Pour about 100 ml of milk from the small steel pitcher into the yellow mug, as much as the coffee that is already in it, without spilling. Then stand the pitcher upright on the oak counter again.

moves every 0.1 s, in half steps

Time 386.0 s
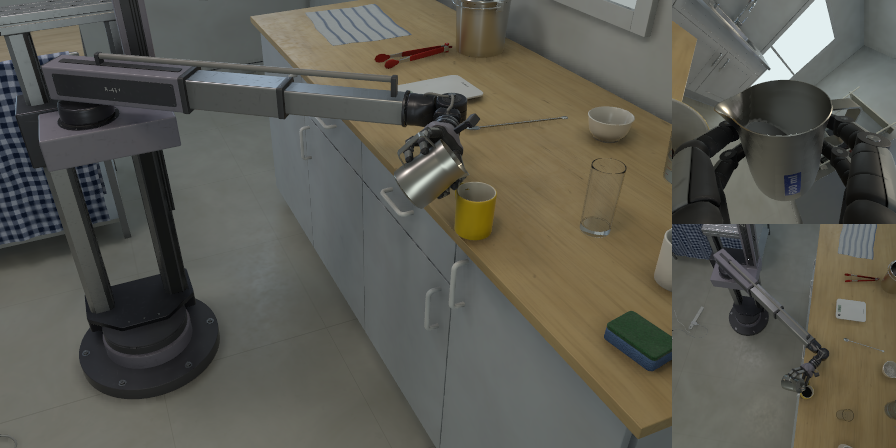C535 R542661524469504405438423516076t518453647i518546647m482547647r482451647e537659591

R506484501499500518500
R506486501499500518500
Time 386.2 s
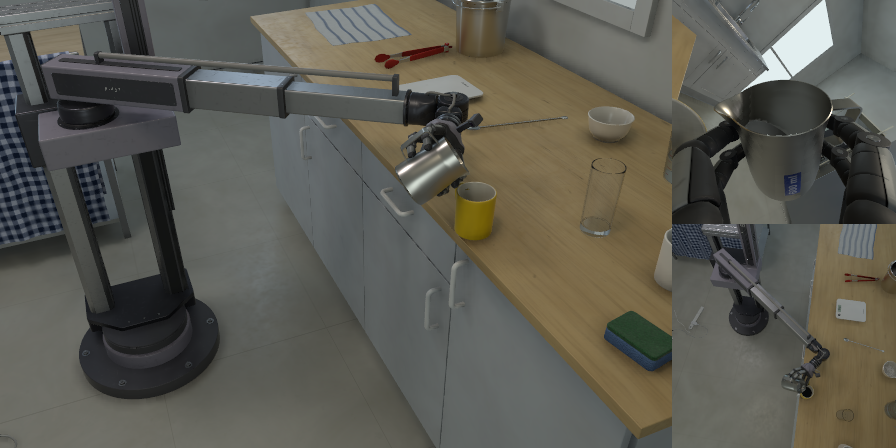C535 R543659524469502405445418516076t518453647i518546647m482547647r482451647e538658591

R506488501498500517500
R504488500497500514500
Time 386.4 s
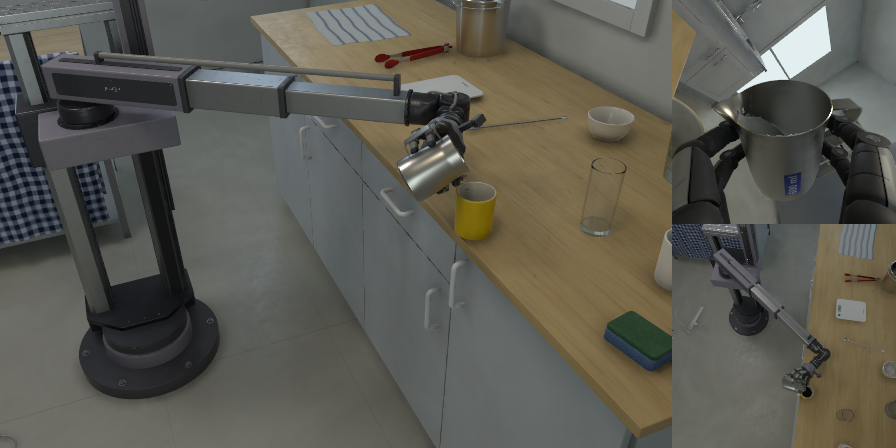C535 R543658525469500405450415517076t518453647i518546647m482547647r482451647e539658591

R503492499499500511500
R502494501498500508500
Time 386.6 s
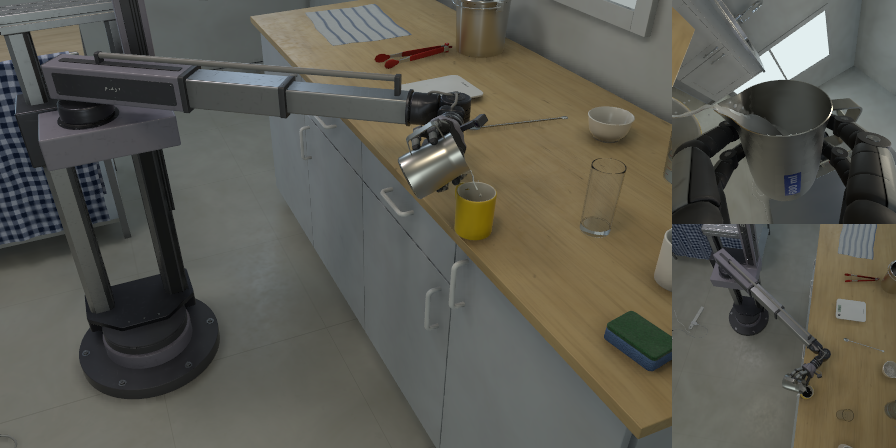C535 R544657524469498405454413517076t518453647i518546647m482547647r482451647e539658591

hold
R500496500500500504500
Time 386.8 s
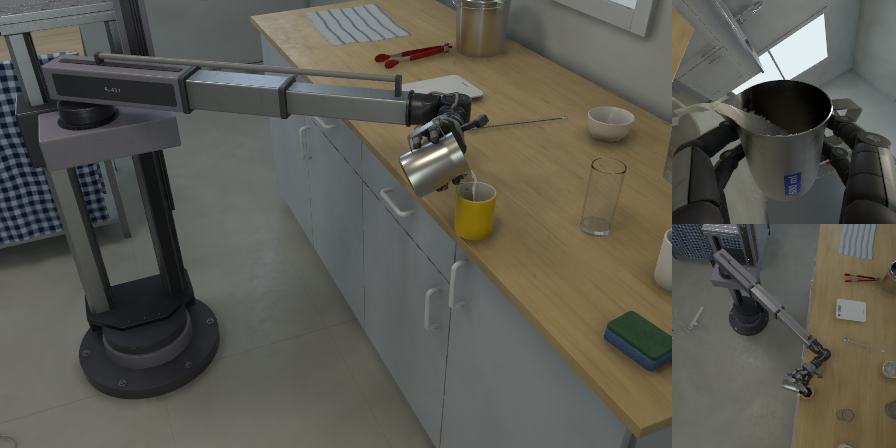C535 R544657525469497405455412518076t518453647i518546647m482547647r482451647e539659591

hold
hold
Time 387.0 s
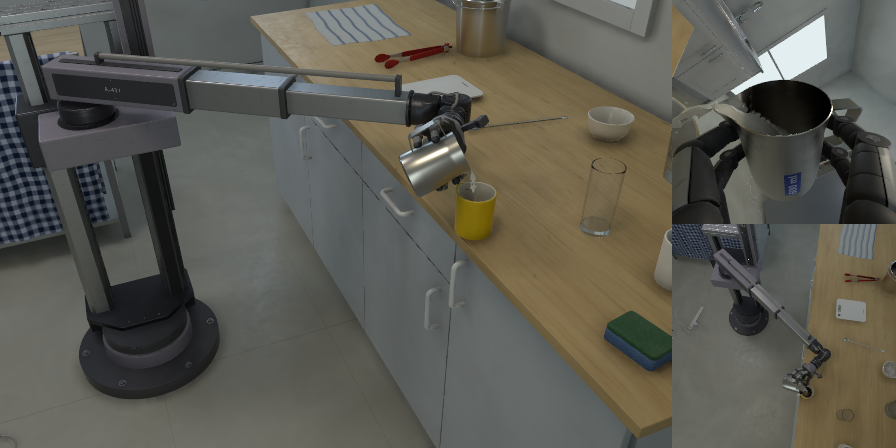C535 R544656524469496405456412518076t518453647i518546647m482547647r482451647e539659591

R500496500499500502500
R500496500501500503500
